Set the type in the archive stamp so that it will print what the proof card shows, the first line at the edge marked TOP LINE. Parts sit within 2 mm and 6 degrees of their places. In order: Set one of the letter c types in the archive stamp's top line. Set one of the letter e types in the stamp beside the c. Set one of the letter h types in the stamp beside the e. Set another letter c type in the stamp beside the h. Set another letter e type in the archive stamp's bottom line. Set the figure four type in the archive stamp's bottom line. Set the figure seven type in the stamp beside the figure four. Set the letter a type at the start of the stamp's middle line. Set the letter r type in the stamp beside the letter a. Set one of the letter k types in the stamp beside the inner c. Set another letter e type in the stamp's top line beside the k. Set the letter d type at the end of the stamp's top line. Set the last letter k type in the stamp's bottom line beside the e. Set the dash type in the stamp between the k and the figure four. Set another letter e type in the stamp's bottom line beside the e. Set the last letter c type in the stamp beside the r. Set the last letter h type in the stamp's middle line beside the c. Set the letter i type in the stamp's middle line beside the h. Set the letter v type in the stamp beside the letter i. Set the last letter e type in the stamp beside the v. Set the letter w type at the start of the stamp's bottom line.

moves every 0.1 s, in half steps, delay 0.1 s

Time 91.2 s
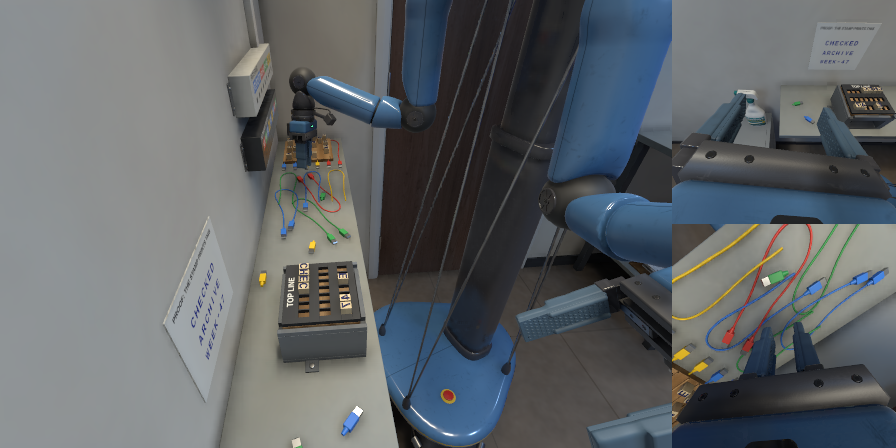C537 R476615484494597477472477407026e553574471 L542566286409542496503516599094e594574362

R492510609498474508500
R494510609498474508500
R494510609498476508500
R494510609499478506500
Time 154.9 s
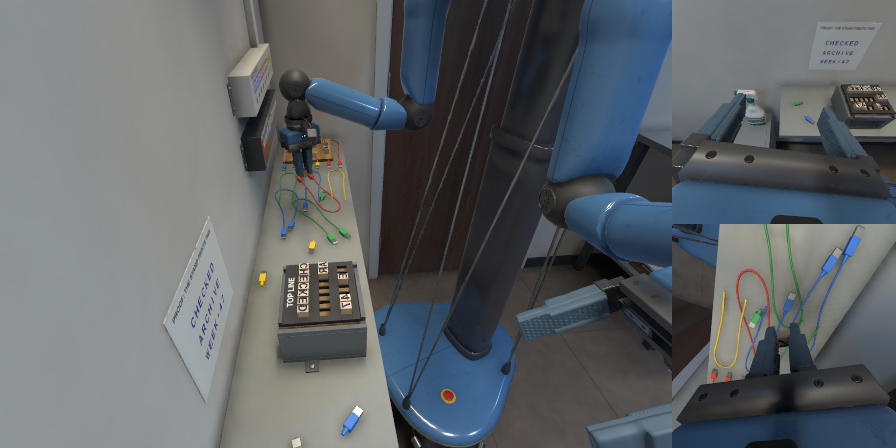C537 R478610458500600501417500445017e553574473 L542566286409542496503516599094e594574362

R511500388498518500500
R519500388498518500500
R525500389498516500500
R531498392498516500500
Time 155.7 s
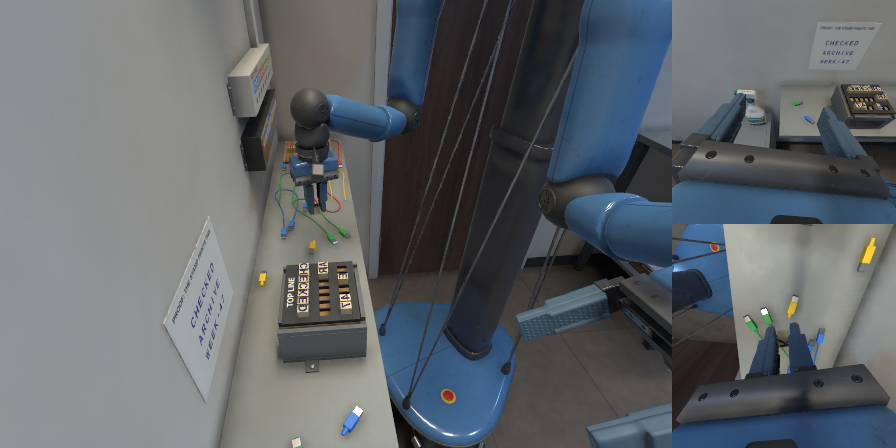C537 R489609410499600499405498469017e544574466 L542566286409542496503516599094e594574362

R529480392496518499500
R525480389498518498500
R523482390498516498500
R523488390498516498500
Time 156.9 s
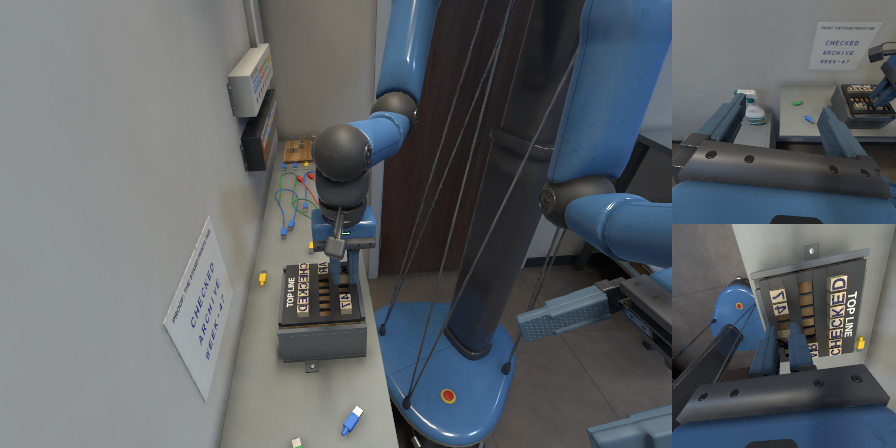C537 R502606354500600500400500495017e532561428 L542566286409542496503516599094e594574362

hold
hold
hold
R500512500
R500524500
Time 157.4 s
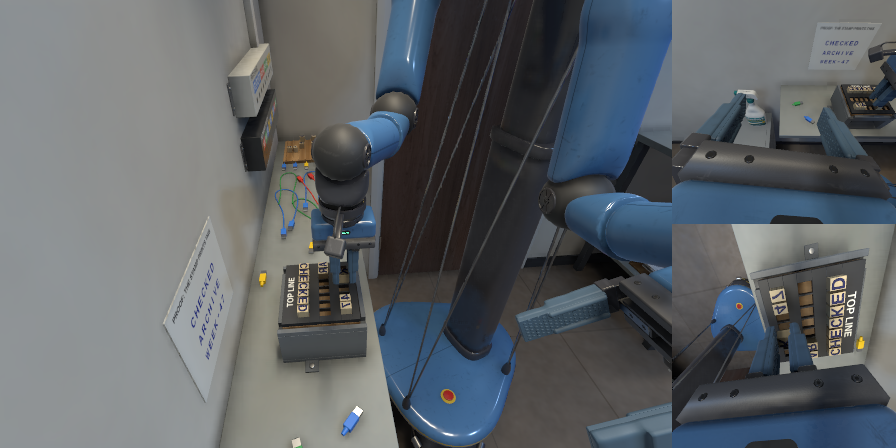C537 R502606354500600500400500495017e532561428 L542566286409542496503516599094e594574362

R500522500
R500514500
R500512502
R500512502
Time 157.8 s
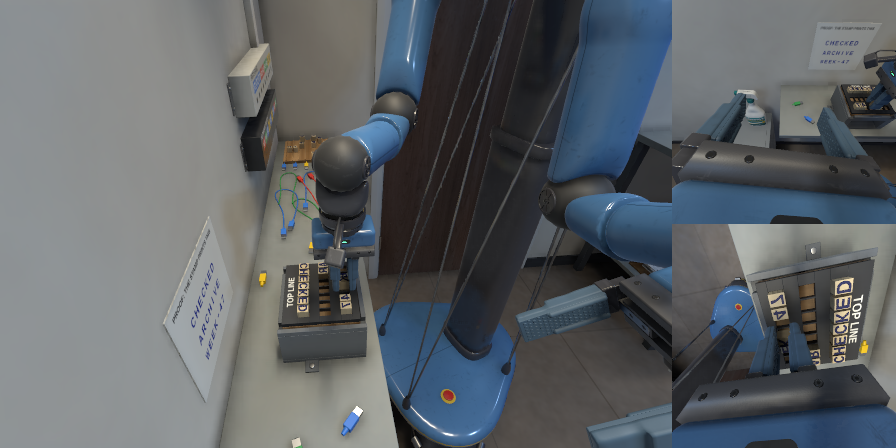C537 R502610354500600500400500495017e532561428 L542566286409542496503516599094e594574362

R500506500
hold
hold
R500502500
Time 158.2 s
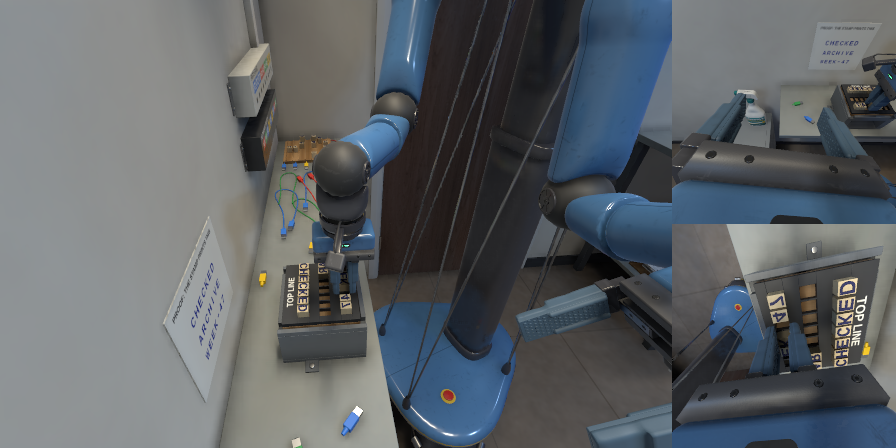C537 R502612354500600500400500495017e532561428 L542566286409542496503516599094e594574362

R500506500500500500510
R500504500500500500508
hold
hold
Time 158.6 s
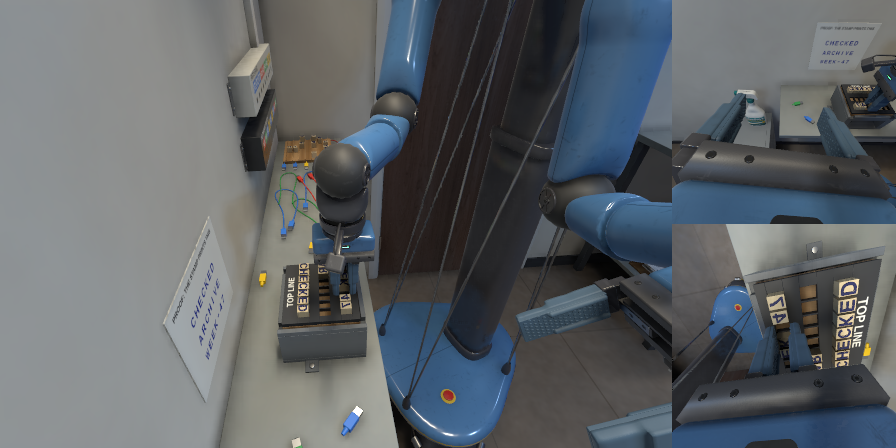C537 R502612354500600500400500495025e532561428 L542566286409542496503516599094e594574362

R500498502
R500482502
R500466508500500500505
R495466534
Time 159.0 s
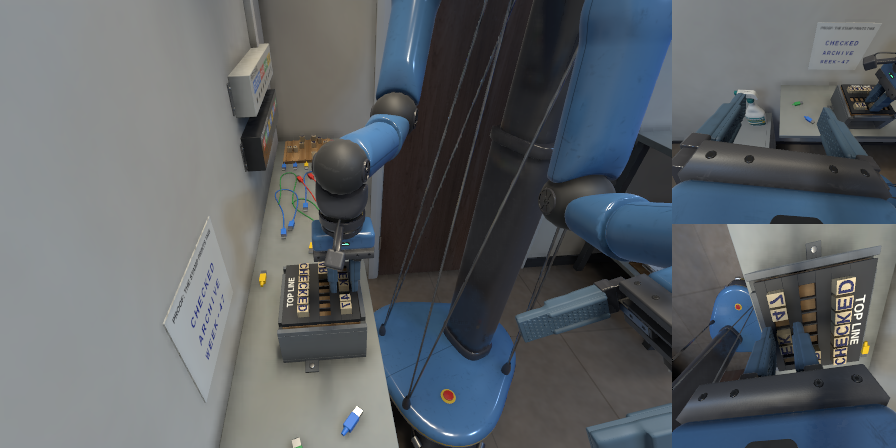C537 R502610355500600500400500495025e532561428 L542566286409542496503516599094e594574362

R489478565
R482490586
R480498596
R482504598
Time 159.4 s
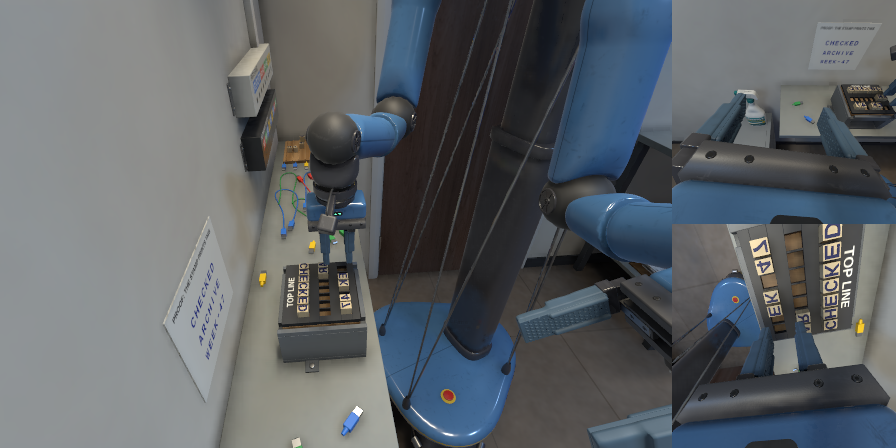C537 R499606370500600500400500495030e533566437 L542566286409542496503516599094e594574362

R482506596500500500500
R482508596
R480510596
R478512596
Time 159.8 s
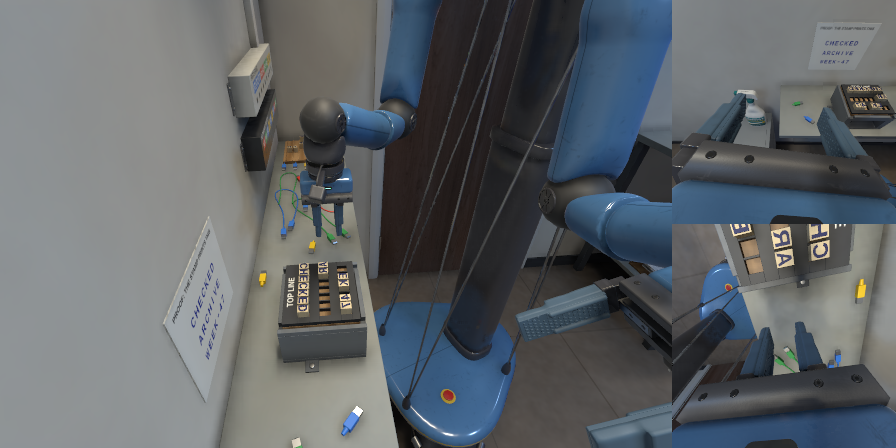C537 R495607391500600499400500495030e537572453 L542566286409542496503516599094e594574362

R474512595
R471510592
R467506591
R464504593
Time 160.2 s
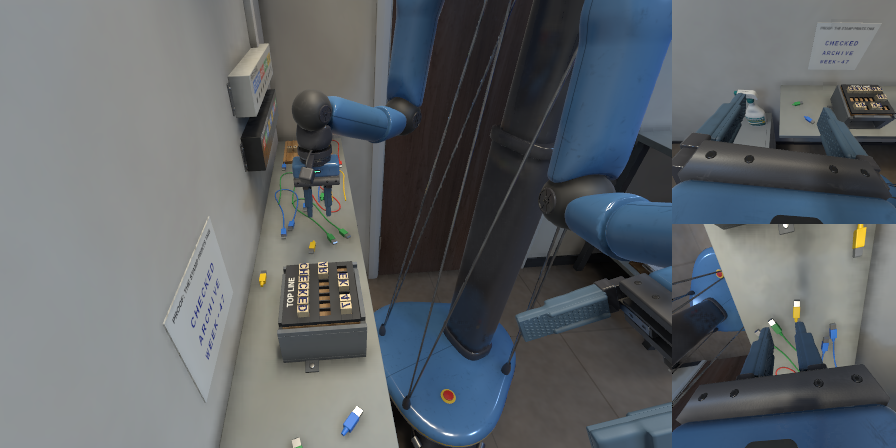C537 R489609412500600499400500495030e543574465 L542566286409542496503516599094e594574362

R464504593
R466504593
R470504594
R476504595
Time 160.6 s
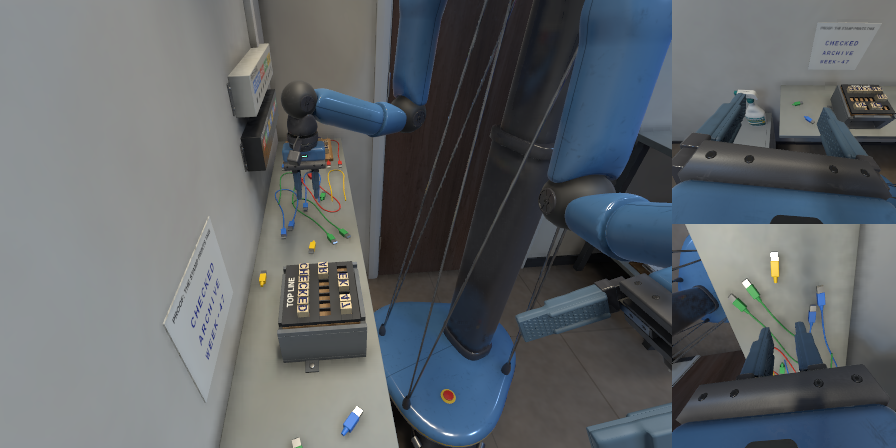C537 R481610433500600499400500495030e548574471 L542566286409542496503516599094e594574362

R482504596
R488506598
R492508598
R494508599
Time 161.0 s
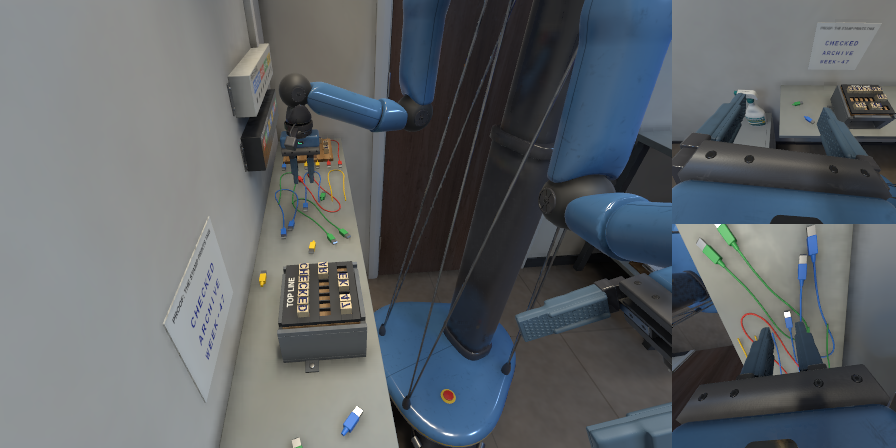C537 R478611454500600499400500495030e552574473 L542566286409542496503516599094e594574362

R492506598
R492508598
R493508601
R493508601502500498500
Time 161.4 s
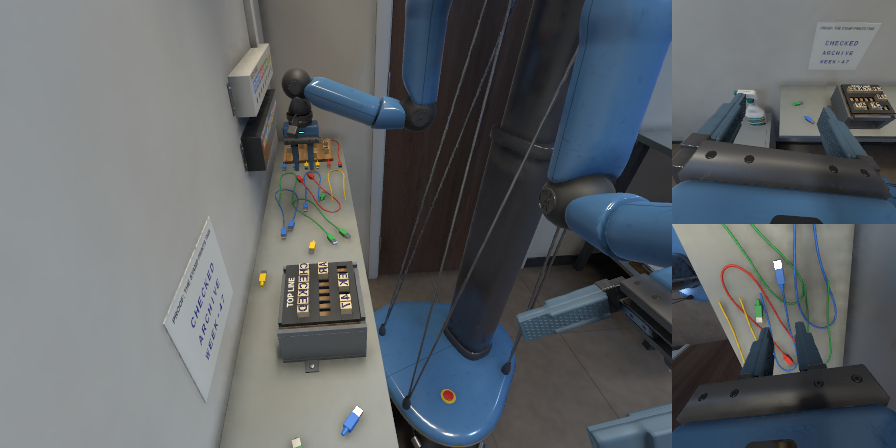C537 R477613476500600499400499495030e554574472 L542566286409542496503516599094e594574362

R494508599
R492506598502506502500
R492506598501516506500
R489508600495542515500
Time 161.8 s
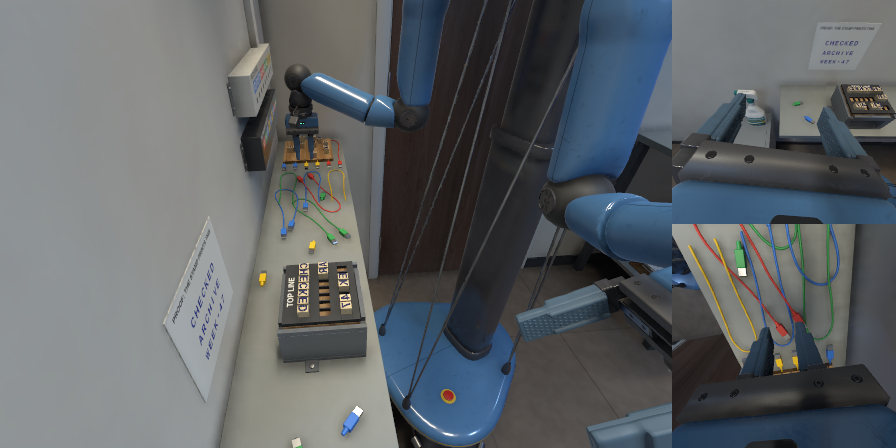C537 R476615498499600498400499498030e550574472 L542566286409542496503516599094e594574362

R486508599489566522500
R486506599485578525500
R486504599480580527500
R486504599475580523500
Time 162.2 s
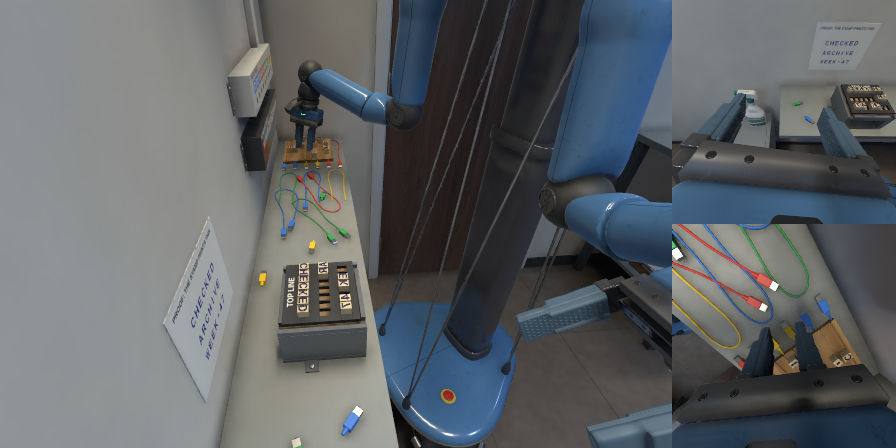C537 R473616520480598493413486547030e547574474 L542566286409542496503516599094e594574362

R484504597471578523500
R482504596467576522500
R477506593463570519500
R459508577472550515500
